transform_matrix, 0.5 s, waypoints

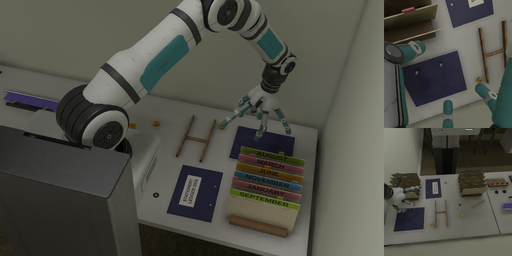R 544 -300 192, -11 19 -98, 93 35 -4, 103, tips 0 -64 147, 112 -36 129, 33 46 147, -33 46 147, -112 -36 129. Base. Camera -487 -351 1135, 70 18 -69, 27 -96 2
matrix: -0.337 0.935 -0.113 0.544 0.916 0.353 0.189 -0.300 0.217 -0.040 -0.975 0.192; gripper: 0.103; thumb: 0.000 -0.064 0.147; index: 0.112 -0.036 0.129; middle: 0.033 0.046 0.147; ring: -0.033 0.046 0.147; little: -0.112 -0.036 0.129
base: 0.000 0.000 0.000

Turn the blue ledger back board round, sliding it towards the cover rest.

matrix: 0.010 0.991 -0.130 0.569 0.969 0.023 0.247 -0.305 0.248 -0.128 -0.960 0.114; gripper: 0.064; thumb: 0.000 -0.047 0.146; index: 0.113 -0.036 0.129; middle: 0.020 0.028 0.136; ring: -0.020 0.028 0.136; little: -0.113 -0.036 0.129
